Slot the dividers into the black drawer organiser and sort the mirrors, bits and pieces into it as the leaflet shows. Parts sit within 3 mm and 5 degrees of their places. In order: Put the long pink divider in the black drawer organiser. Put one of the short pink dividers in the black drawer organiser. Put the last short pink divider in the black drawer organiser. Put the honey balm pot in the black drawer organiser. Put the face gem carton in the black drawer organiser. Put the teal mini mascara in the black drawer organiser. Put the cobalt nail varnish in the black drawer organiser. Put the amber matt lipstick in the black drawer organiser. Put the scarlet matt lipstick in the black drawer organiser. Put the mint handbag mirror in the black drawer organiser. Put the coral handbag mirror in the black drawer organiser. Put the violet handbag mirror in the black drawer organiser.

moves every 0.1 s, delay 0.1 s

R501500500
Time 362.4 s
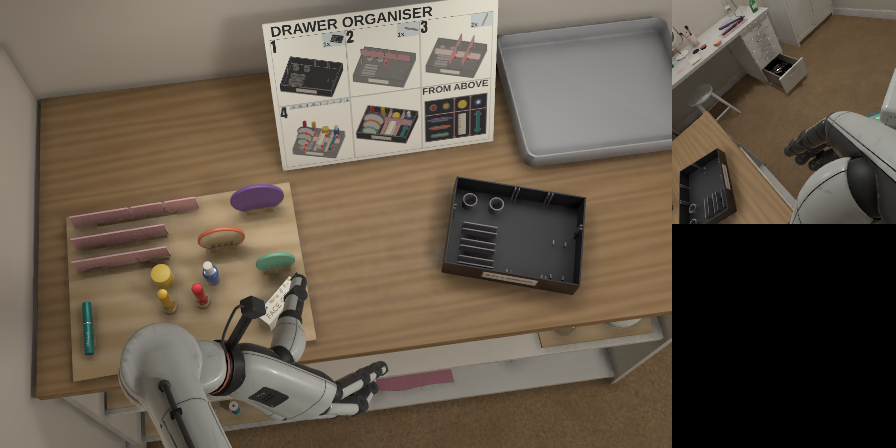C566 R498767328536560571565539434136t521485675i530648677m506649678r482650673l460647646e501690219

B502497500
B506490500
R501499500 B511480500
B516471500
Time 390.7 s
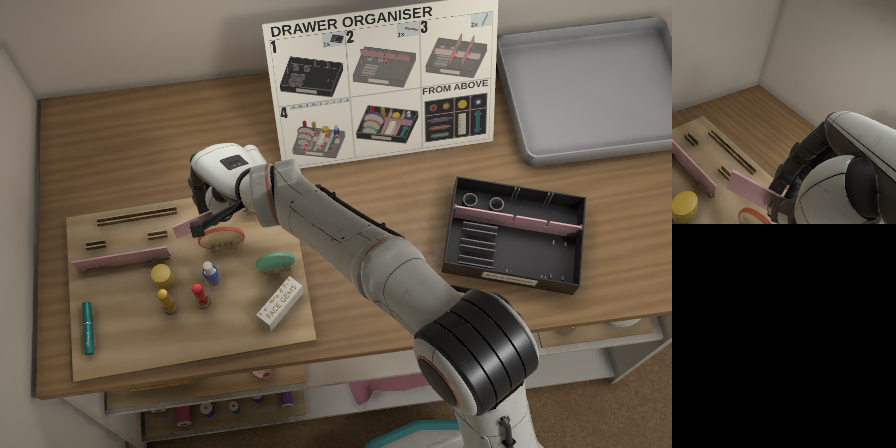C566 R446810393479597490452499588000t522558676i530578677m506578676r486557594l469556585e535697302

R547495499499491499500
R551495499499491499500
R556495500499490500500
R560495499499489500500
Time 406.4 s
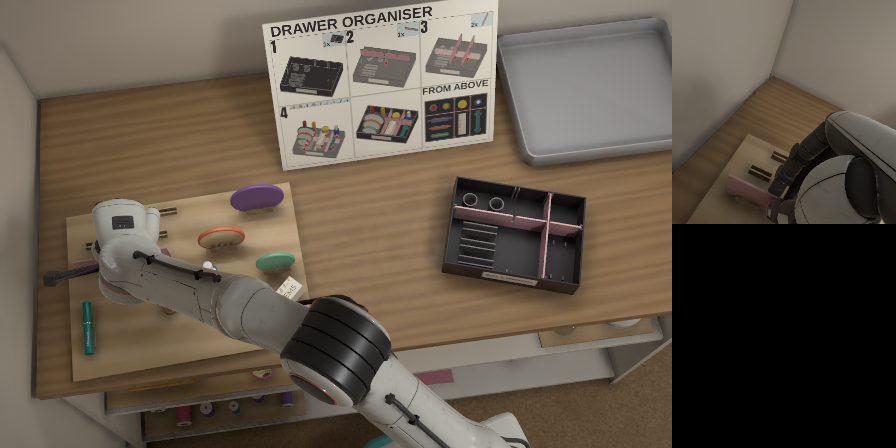C566 R397835382476597496483500599000t521556676i530576676m506576675r486557594l469556585e499719308

Rm500497499
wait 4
R501487499
R501474499
R501459500
R505454500499499500500
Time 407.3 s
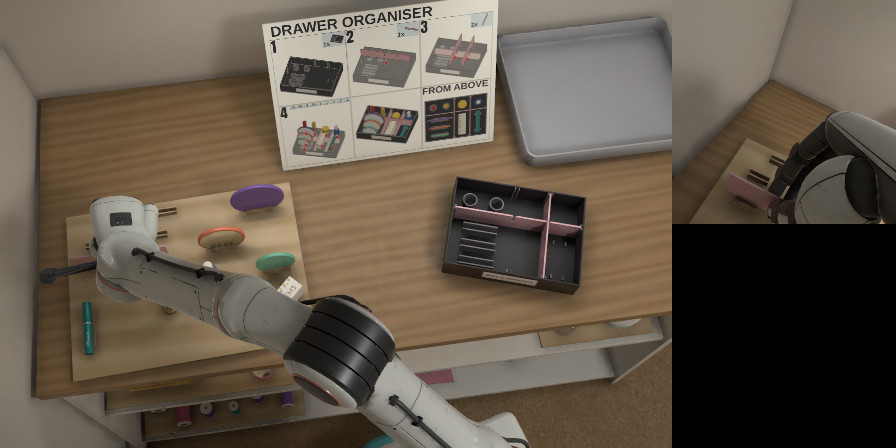C566 R397828382476597496484500599000t521556676i530577676m506576675r486557594l469556585e502716306

R521458502497496498500
R540468504495492495500
R553480506494490495500
R558488506495488496500
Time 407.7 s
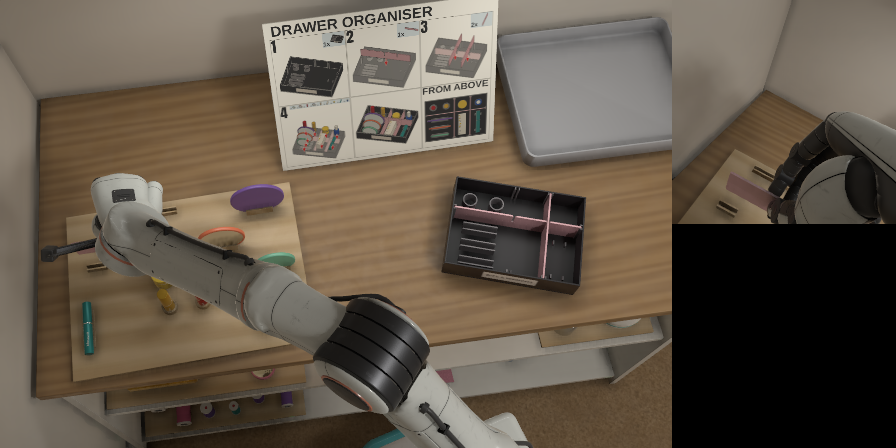C566 R405813383480598492478504597000t521556676i530577676m506576675r486557594l469556585e510709305

R562494505497487497500
R562495505498488498500
R563496505498488498500
R563497505498488498500
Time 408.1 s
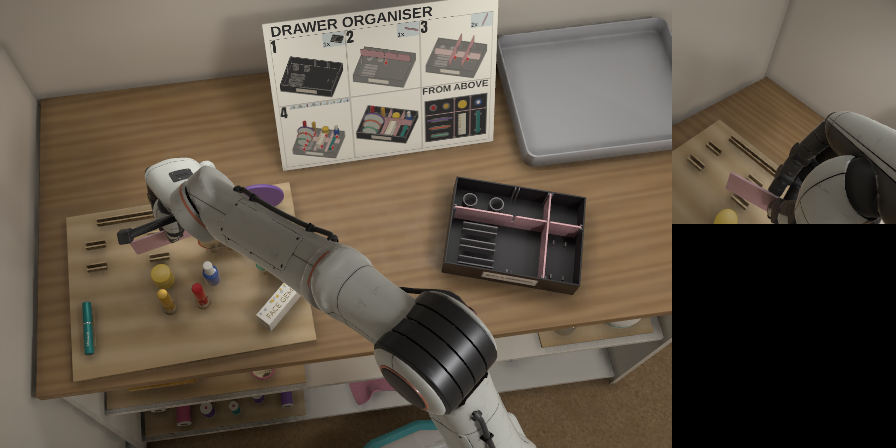C566 R431809385486598484461509592000t521556676i530577676m506576675r486557594l469556585e526700303

R562498505498488498500
R562498505499488498500
R563498504499488498500
R562499504499488499500
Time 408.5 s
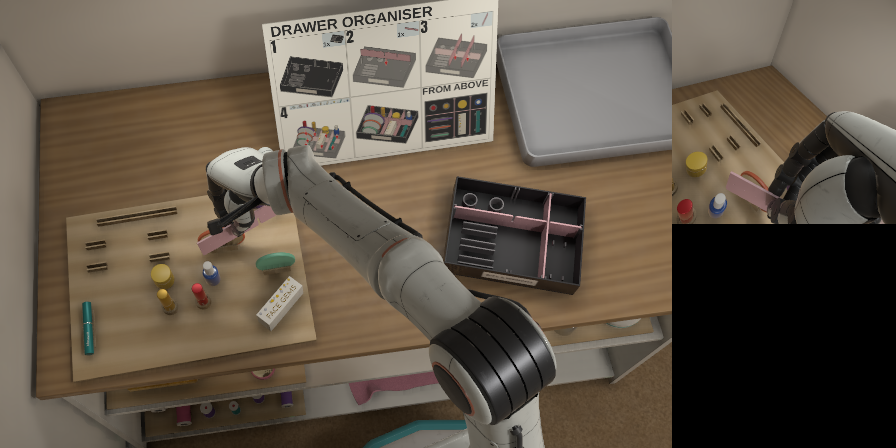C566 R461808387491598481443511582000t521556676i530577676m506576675r486557594l469556585e541694298

R563500504499488499500
R564501504499488499500
R563501504499487499500
R562502504499487499500
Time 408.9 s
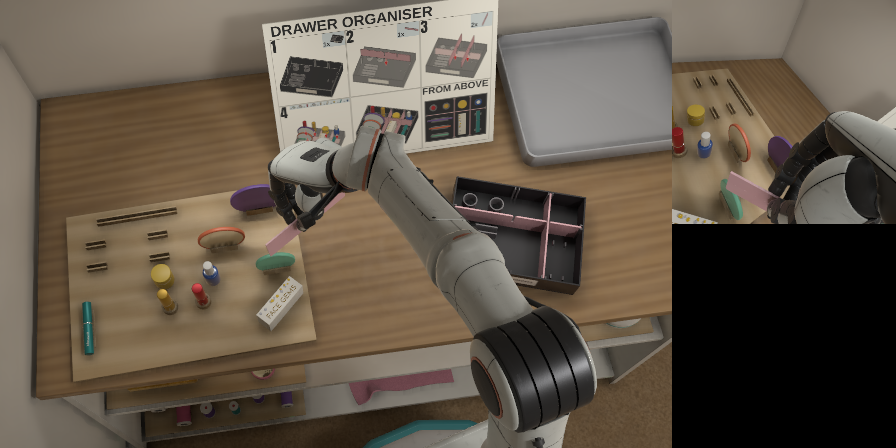C566 R485808389495598480431511572000t521556676i530577676m506576675r486557594l469556585e547693297

R562502504499488499500
R564503504499488499500
R563504504499487500500
R563505504499487500500
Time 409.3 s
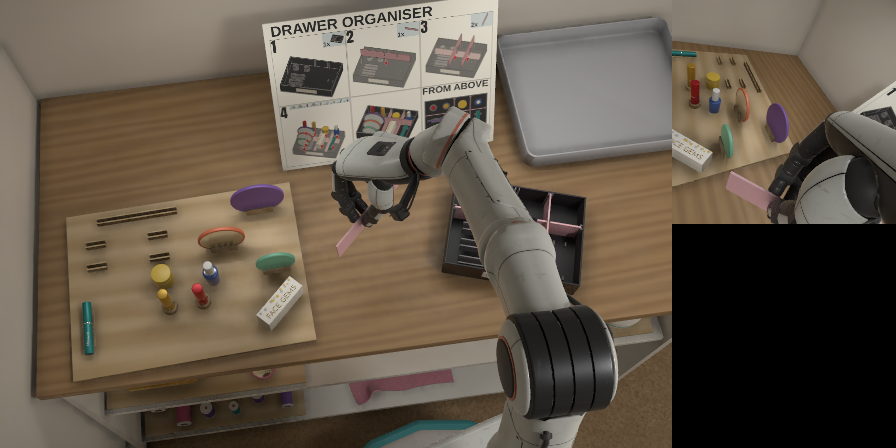C566 R511809391498598480419510557000t521556676i530577676m506576675r486557594l469556585e553693300

R563505504499488500500
R562505503498488501500
R563506503498487501500
R563508504498487501500
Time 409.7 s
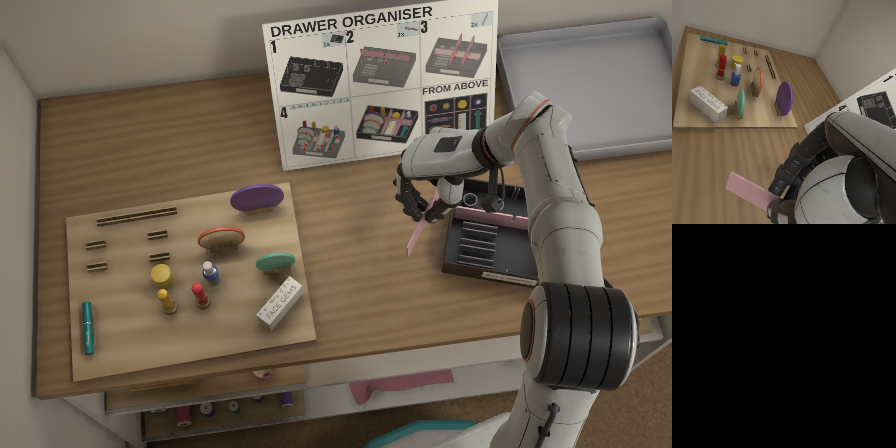C566 R538811393499598480409507541000t521556676i530577676m506576675r486557594l469556585e560696307

R562509503498488502500
R561511503498488503500
R552513503497489504500
R544516502497491504500
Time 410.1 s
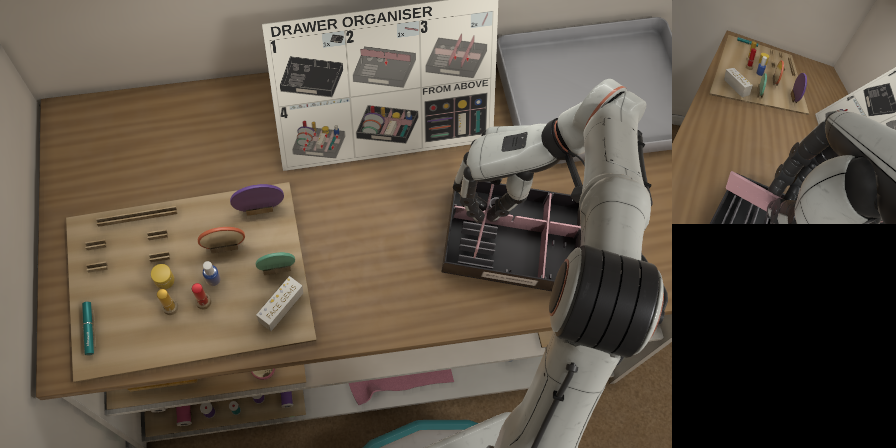C566 R564814395497598479403502524000t521556676i530577676m506576675r486557594l469556585e571703319

R528518501497495503500
R514517500498497502500
R504511499
hold
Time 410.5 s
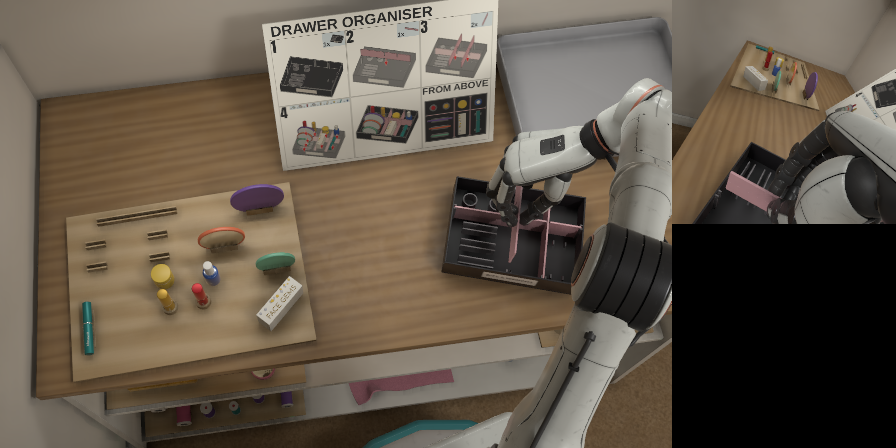C566 R577821396493597476401496515000t521556676i530577676m506576675r486557594l469556585e579712328

hold
R500499499
hold
hold
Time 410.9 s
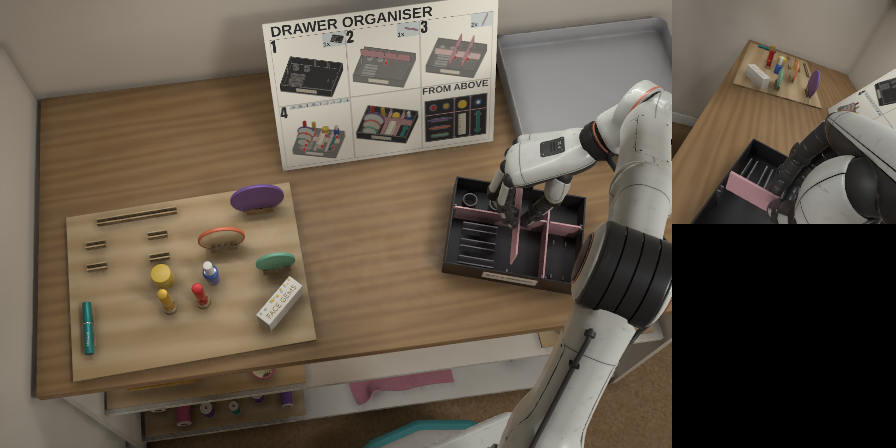C566 R577822396494597476401497514000t521556676i530577676m506576675r486557594l469556585e579713329

hold
R499500498
hold
R499499499
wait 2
R498500496499500498500
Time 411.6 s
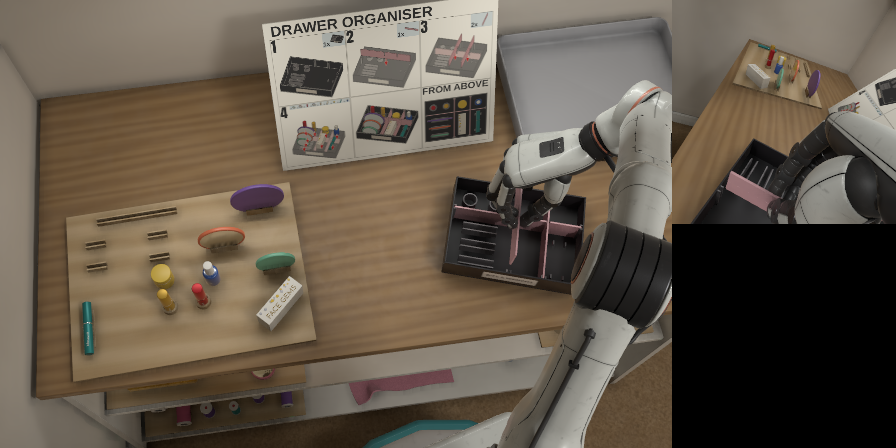C566 R577822396494597476401497514000t521556676i530577676m506576675r486557594l469556585e579712329

R496501493498499497500
R497501494
R499501498
hold
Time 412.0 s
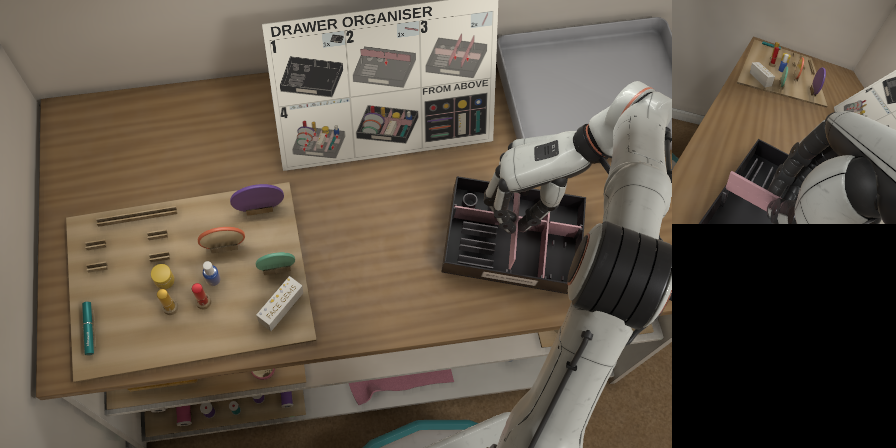C566 R576823394497596474401500513000t521556676i530577676m506576675r486557594l469556585e578712328

hold
hold
R500499496502501499500
R500500494505502498500
hold
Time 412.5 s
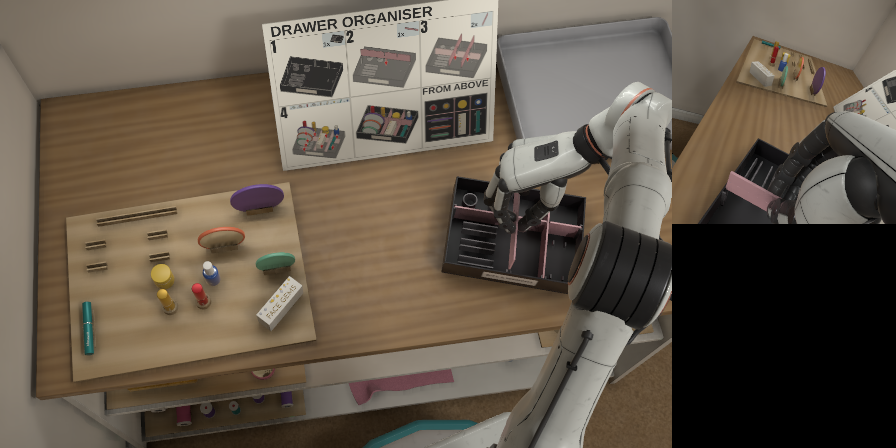C566 R576823394497597475401500514000t521556676i530577676m506576675r486557594l469556585e578711328

R499500498
hold
R500501499
R500504499
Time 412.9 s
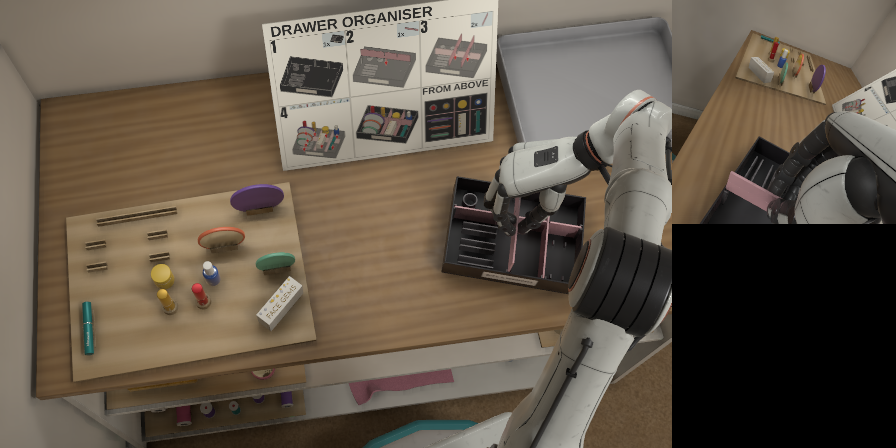C566 R576824393498598478401501515000t521556676i530577676m506576675r486557594l469556585e577709326

R500506499
hold
hold
hold
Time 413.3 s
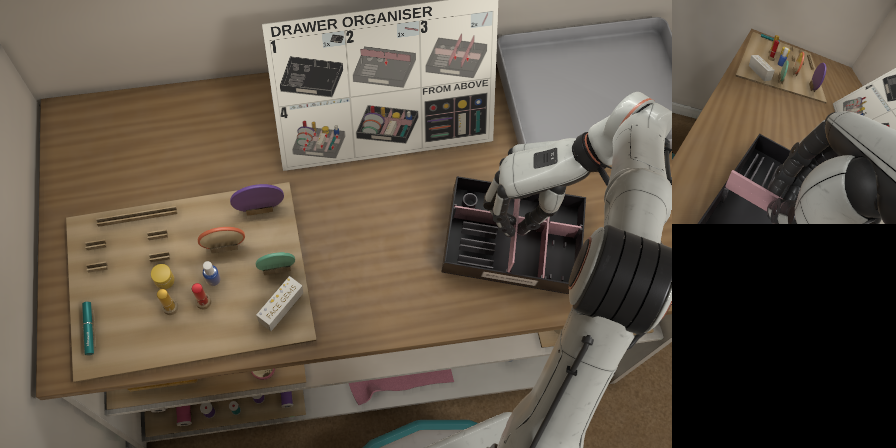C566 R576825394498597478401501515000t521556676i530576676m506576675r486557594l469556585e577710326

R499498497502500499500
R498495497504501499500
R498493497504501499500
R500494497504500499500
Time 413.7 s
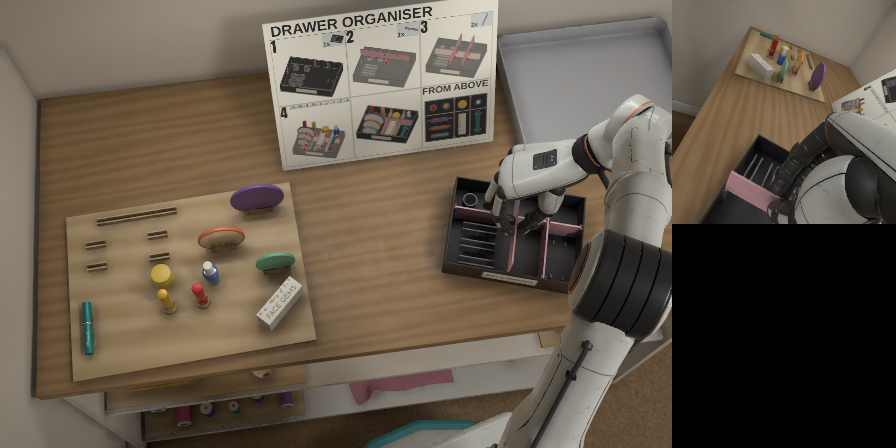C566 R576824393499598481401502516000t521556676i530577676m506576675r486557594l469556585e577708324

hold
hold
hold
R500500500498500501500
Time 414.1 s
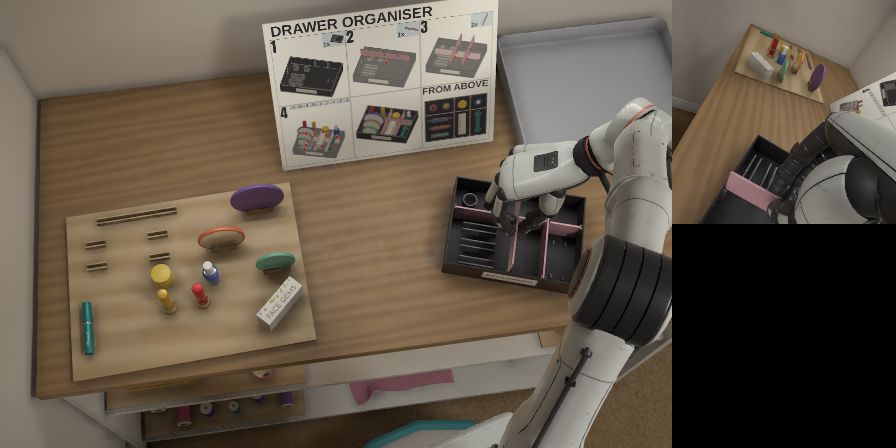C566 R576823393499599484401502516000t521556676i530577676m506576675r486557594l469556585e576706322

R500501501496501501500
R500502501
R499502500
R499503499
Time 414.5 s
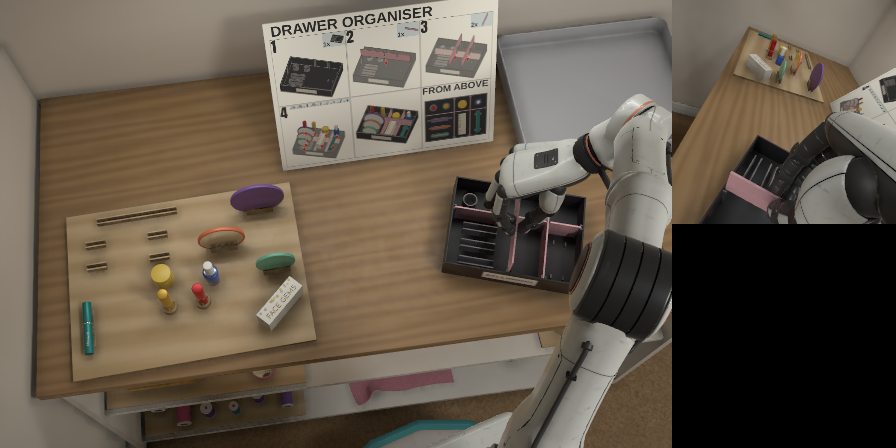C566 R576824393498598480401501517000t521556676i530577676m506576675r486557594l469556585e577708324

R499505499
R500504499
hold
hold
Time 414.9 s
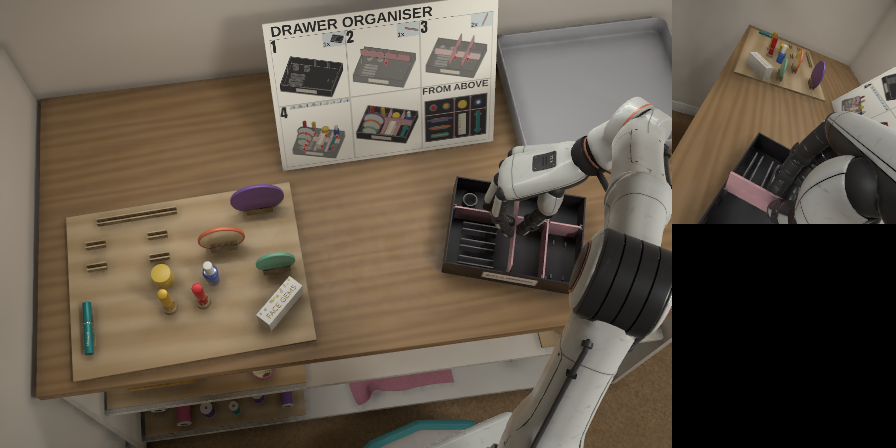C566 R576826393498598480401501517000t521556676i530577676m506576675r486557594l469556585e577709325

hold
R499500499
R499503499501500501500
R500505499
R501505498501501501500
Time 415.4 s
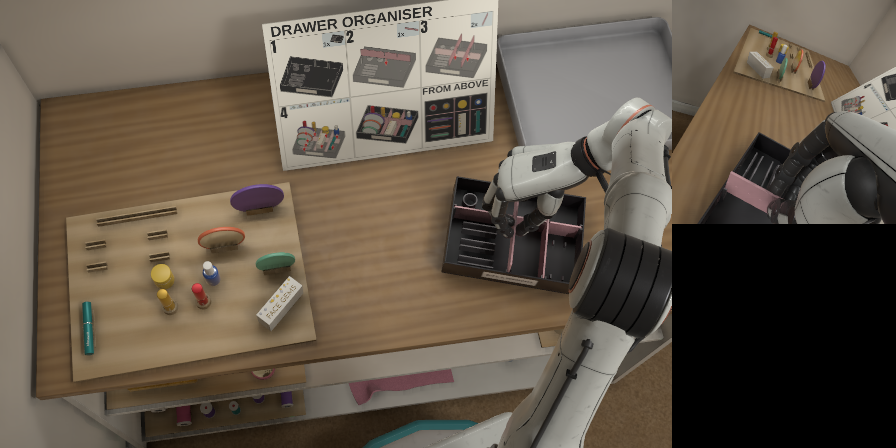C566 R576827394497598481401501517000t521556676i530577676m506576675r486557594l469556585e577709325

R500504499
R499504499
R499505499
R499505499
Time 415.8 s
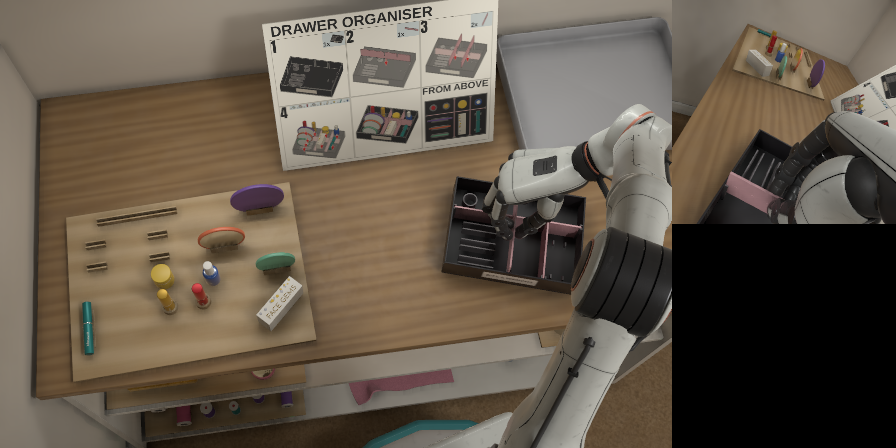C566 R576829393496598482402500518000t521556676i530576676m506576675r486557594l469556585e578710326

R499505499
R499505499
R499506499
R499506499
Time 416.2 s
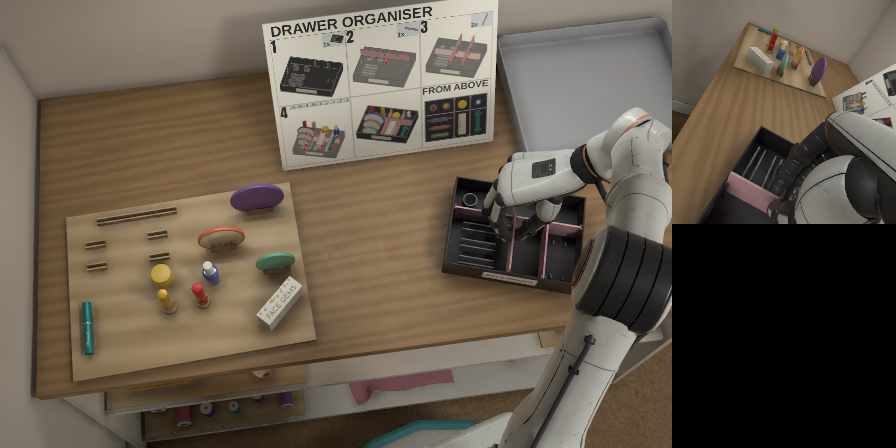C566 R576832393496598481402500518000t521556676i530576676m506576675r486557594l469556585e578711327

R499505499t500506498
R499505499
R499505499
R499505499
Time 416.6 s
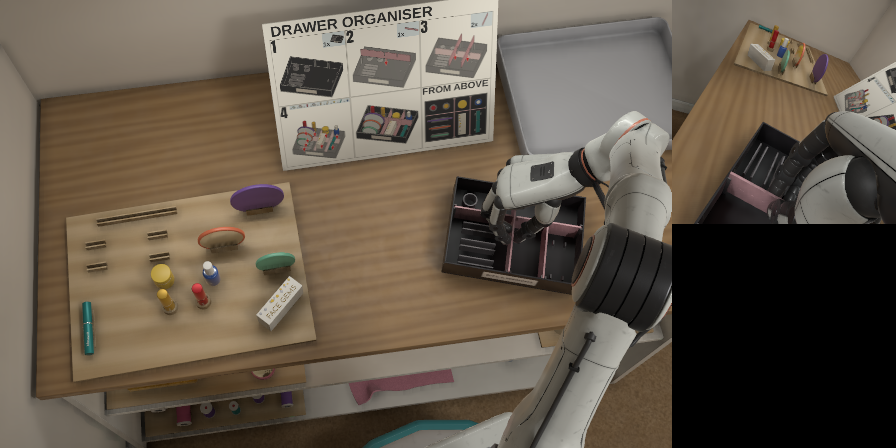C566 R576834393496598481402500518000t521555676i530576676m506576675r486557594l469556585e579712328

R499505499
R499504499
R500499499
hold
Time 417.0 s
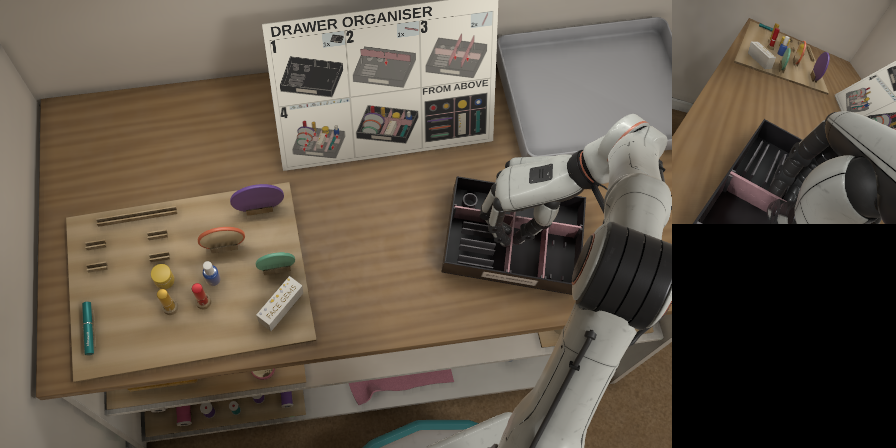C566 R576836393496598482402500518000t521555676i530575675m506575675r486557594l469556585e579712328

R499499499
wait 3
Rt500499499i500502500m500502500
hold
Rt501499499
